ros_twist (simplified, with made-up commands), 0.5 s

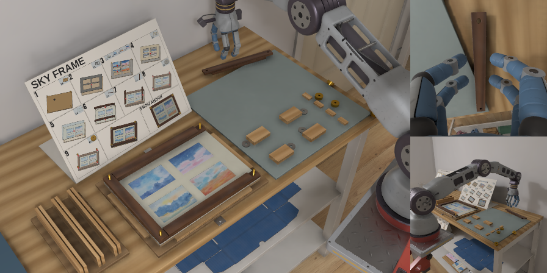R 1017 -197 881, -4 1 -100, 89 -44 -4, 32, tips 19 -24 146, 18 24 146, -18 24 146, -18 -24 146. Base. Camera 155 914 1919, 45 -53 -72, -76 -65 0

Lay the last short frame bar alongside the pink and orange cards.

twist: {linear: {x: -0.033, y: -0.073, z: -0.076}, angular: {x: 0.03, y: 0.15, z: 0.00}}
gripper: {position: 0.032}
thumb: {thumb_x: 0.000, thumb_y: 0.000, thumb_z: 0.000}
index: {index_x: 0.000, index_y: 0.000, index_z: 0.000}
middle: {middle_x: 0.000, middle_y: 0.000, middle_z: 0.000}
ring: {ring_x: 0.000, ring_y: 0.000, ring_z: 0.000}
cmd_vel: {linear: {x: 0.000, y: 0.000}, angular: {z: 0.000}}
